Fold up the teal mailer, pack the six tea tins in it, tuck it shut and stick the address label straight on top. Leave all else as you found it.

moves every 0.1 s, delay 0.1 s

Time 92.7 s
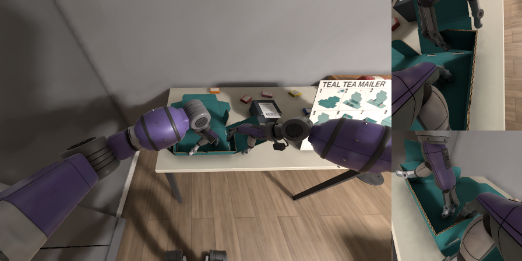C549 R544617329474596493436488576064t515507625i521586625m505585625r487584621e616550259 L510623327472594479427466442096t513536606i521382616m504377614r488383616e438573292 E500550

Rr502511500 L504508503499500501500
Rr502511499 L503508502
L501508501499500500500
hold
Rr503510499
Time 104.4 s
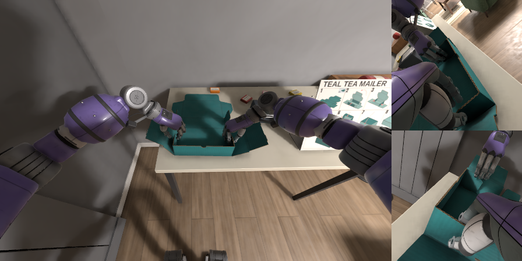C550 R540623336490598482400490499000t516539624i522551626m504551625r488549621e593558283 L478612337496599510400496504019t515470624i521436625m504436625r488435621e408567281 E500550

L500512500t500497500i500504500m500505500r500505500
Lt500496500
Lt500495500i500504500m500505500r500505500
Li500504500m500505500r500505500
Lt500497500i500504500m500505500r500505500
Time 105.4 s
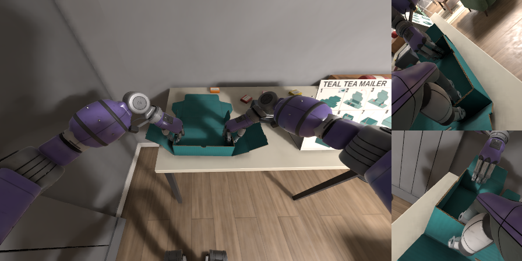C550 R540623336490598482400490499000t516539624i522551626m504551625r488549621e593558283 L478616337496599510400496504002t515462624i521445626m504445626r487446622e409569280 E500550

Lt500494498i500505498m500503499r500503499
Lt502483493i498513495m501507497r501504498
Lt503473486i498520492m501510495r501506498
Lt504471485i498519491m501510495r501506497
Li500519491m500510495
L499502500t504471485
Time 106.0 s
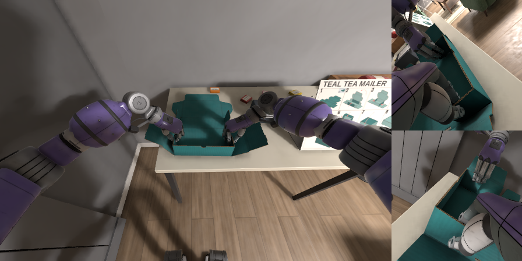C550 R540623336490598482400490499000t516539624i522551626m504551625r488549621e593558283 L478616337496599510400496504000t515459624i518447625m504446625r488447622e409569280 E500550

R501504498 L499504500r501505498
R501503498 L499506500
R501501499
Rt501517494i498489496m501496498r500498499
Rt499500500i500499500m500499500r500501500
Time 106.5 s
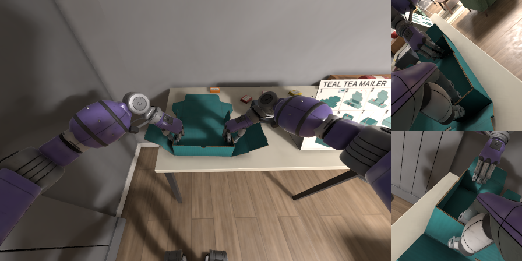C550 R540623336491598482400490499000t516539624i522551626m504551625r488549621e593558283 L478616337497599510400496504000t515459624i520447625m503447625r488447622e409570280 E500550

R501501500t500499500i500501500m500501500
Rt500499500i501502500m500502500r500502500
Rt500499500i501505501m500503500r500503500
Rt500498500i500504500m500503500r500503500
Rt500492499i500508498m500509500r500511500
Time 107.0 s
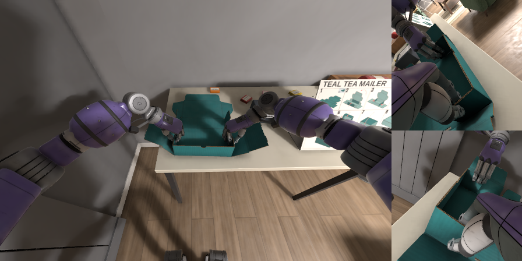C550 R540623336491598483400491499001t516536625i522552626m504553625r488551621e594558283 L478616337497599510400496504000t515459624i520447625m503447625r488447622e409570280 E500550

Rt500488500i500514497m500512500r500516500
Rt499491500i499517497m500512500r500513500
Rt499496500i499511500m500507500r500508500
Ri499503501
hold
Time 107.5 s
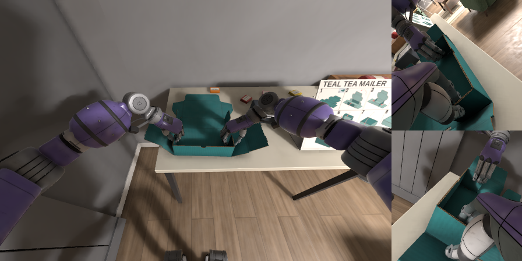C550 R541623336491598483400491499027t515526624i521569624m504567625r488567621e594558283 L478616337497599510400496504000t515459624i520447625m503447625r488447622e409570280 E500550

hold
hold
R500496505507502498500
R500492509513503496500
R500489511517503496500e517488491
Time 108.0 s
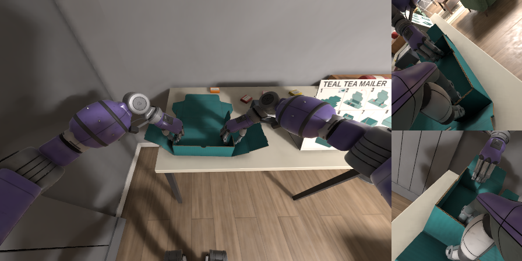C550 R541622337493599489400493501026t515526624i521568625m504567625r488568621e595558282 L478616337497599510400496504000t515459624i520447625m503447625r488447622e409570280 E500550

R500490512517503496500t500502500i500499500m500498500r500498500
R500490515517503496500t500503500i500500501m500499500
R500491519516502497500t501509498i500497499m500498499
R500493525512501498500t500501500i500501500m501500500
R501496530507501499500t500505499i500497500m500498500
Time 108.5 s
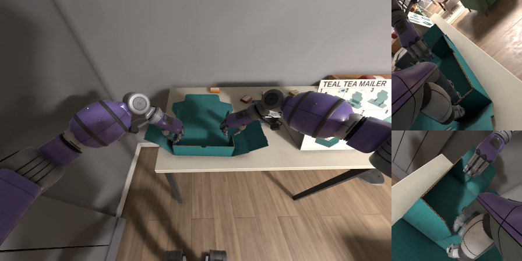C550 R541617346500598518400499504019t515531623i521566625m504566625r488566621e601553278 L478616337497599510400496504000t515459624i520447625m503447625r488447622e409570280 E500550

R501498532t500496501i500500501m500500501
R501499531502500500500t500501500i500499500m500499500
R501499531t500496501m500501500
R501499530e476497518
R500499520501500499500
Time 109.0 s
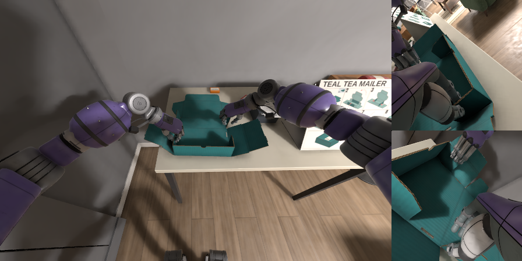C550 R542616363500597523400499504020t515530624i521565625m504565625r488566621e592554285 L478616337497599510400496504000t515459624i520447625m503447625r488447622e409570280 E500550

Rt500499500
L499505500
Rt500503500i500499500m500497500r500498500
Rt500505500i500497500m500495500r500496500
Rr500496500
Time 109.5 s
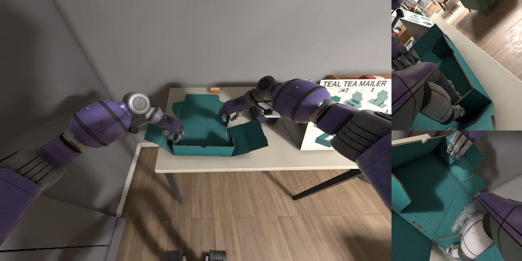C550 R542615366501597524400500504020t515529624i521565625m504564625r488565621e588553289 L478616337497599510400496504000t515459624i520447625m503447625r488447622e409570280 E500550

Rt500505500i500496500m500495500r500496500
Rt500504500i500496500m500495500r500496500
Rt500504500m500495500r500496500
Rt500504500i500496500m500495500r500496500
Rt500504500i500496500m500495500r500495500
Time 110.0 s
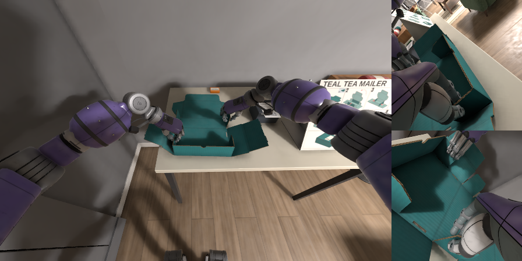C550 R542615366501597524400500504007t515536624i521560625m504557625r488559621e588553289 L478616337497599510400496504000t515459624i520447625m503447625r488447622e409570280 E500550

Rt500505500i500496500m500495500
Rt500505500i500496500m500496500r500495500
Rt500500499i500496500m500500499r500496500
Ri500496500m500500499
Rt500504499i500499500m500498499r500499500
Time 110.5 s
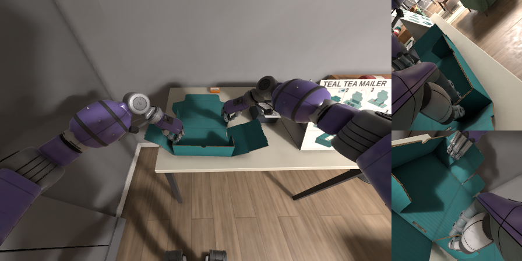C550 R542615366501597524400500504001t515538625i521554625m504554626r488553622e588553289 L478616337497599510400496504000t515459624i520447625m503447625r488447622e409570280 E500550

Rt501517495i500495498m500494498r500499499
Rt503529489i499489495m501491497r500498499
Rt504535483i499484492m501489495r500496498
R500501500501500500500m501488494r501495498
R500503495508500500500
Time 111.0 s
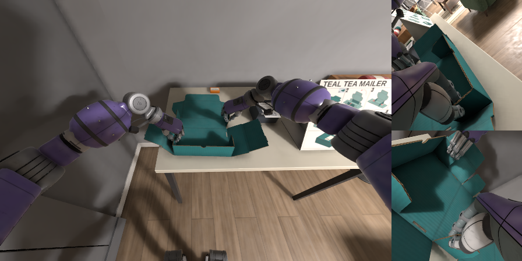C550 R542615366501597524400500504000t516540625i523552625m505553626r487553622e588553289 L478616337497599510400496504000t515459624i520447625m503447625r488447622e409570280 E500550

R500504489515501500500
R500505484519501500500
R499506483520500499500
R499507483520499499500
R499508481519499499500 Lt503470485i499517492r500504498
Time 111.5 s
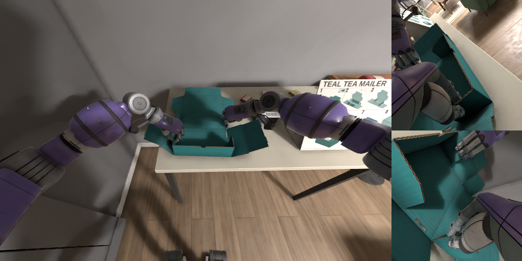C550 R542615362503586551400500505000t516540625i525552625m504552626r488552622e600555279 L478616337497599510400496504000t515459624i520447625m503447625r488447622e409570280 E500550

R499510481514500500500
R498511482510500500500
R498513483505500500500 Li496515493m501508496
R499514483502499500500
R499514484501499500500t511532484i496493496m501486492r501493497
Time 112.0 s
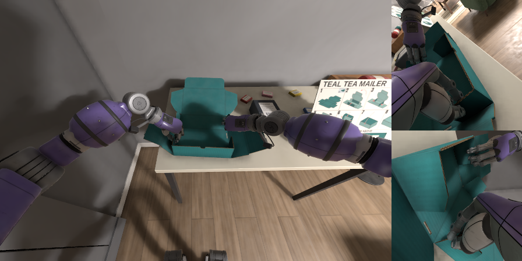C550 R541617355503573568400500505000t510542624i522544621m504554626r488554622e607557269 L477616337497599510400496504000t516460624i524448625m503447625r487447621e409570280 E500550

R499516485500500500500t512531485i498496498m501486492r501493497e503505492
R499518487e501505494
R500519489t514531485i499495497
R501520490t515531484
R501520492498501500500
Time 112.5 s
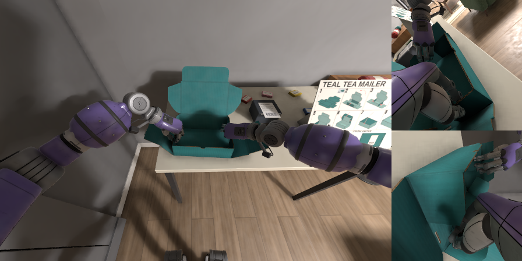C549 R541622350503571570400500504000t508542623i519544621m506554626r488554622e609559266 L477617337497599511400496504000t515459624i523448625m503447625r487447622e409570280 E500550

R501516495t518531484i501493496r501494497
R501512497
Rt520531484m499485492
Lt503470484i497516492
Rt519531484r500495498
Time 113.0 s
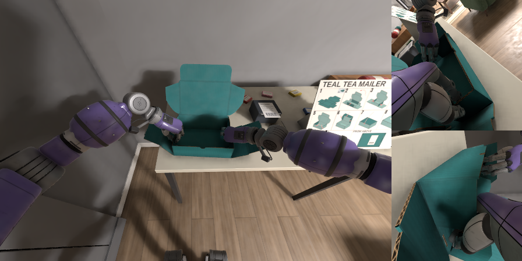C549 R541624348503570571400500504000t509542623i520544621m508554626r488554621e609561264 L477617337497599510400496504000t515459624i523448625m503447625r487447622e409570280 E500550

Rt519531484m497484491 Lt502478490i499512495m501506497r501503499
Lt502493498i504504499m500502499r500501500
Rt520531484 Lt501501500i504500500m500499500r500499500
R501507500498500500500m502486493 Lt500501500i501499500m500499500r500499500
Rm503488494 Lt500501500i501498500m500498500r500498500
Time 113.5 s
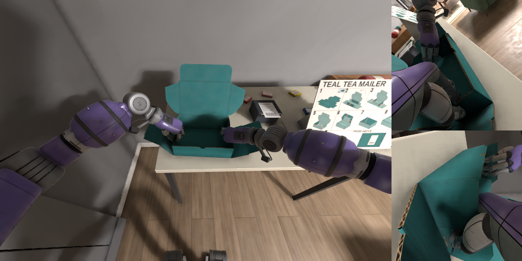C549 R540625348503571570400500504000t510542624i520544620m502553626r487554621e609561264 L478617337497599510400496504000t515461624i522447625m503446625r487446622e409570280 E500550

Rm502487493 Lt500502500i501497500m500497500r500497500
Rt520531483m499484491 Lt500506500i501493500m500493500r500492500
Rm501485492 Lt500512500i500488500m500489500r501492499
Lt500509500i499490500r500491500
Li498494500r500494500
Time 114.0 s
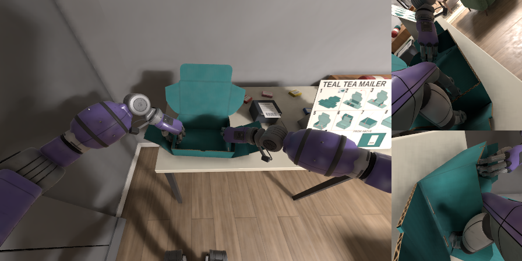C550 R540625348503571570400500504000t511542624i520544621m505554626r487554621e609561264 L477618337496599510400496504013t515467624i523440625m503439625r487439622e409570280 E500550

Rt508530485i500493497m503490495r501497499
Rt507526486m503493497r501499500
L500500502m501500500
Rt505521488r500499500 L499498510500501499500
Rt503519489i496493496 L499496519499502498500
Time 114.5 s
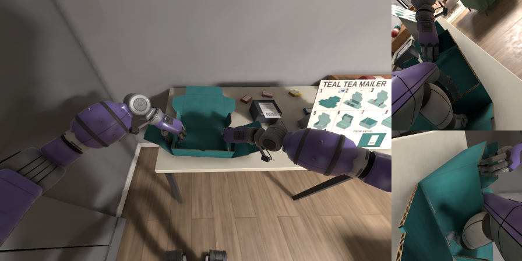C550 R541626348503573569400500505000t516554620i524546622m505550625r488549620e608561264 L477618337496599510400496504024t515473624i521434625m504434625r487433622e409570280 E500550

L499495523499502498500
L500496524500502498500
Rt502511495i497495498m500494497 L501498524
Rt500502498i498499500m499496498r500501501 L502499524
Rt499494502i499504503m499499500r500502501 L503499524
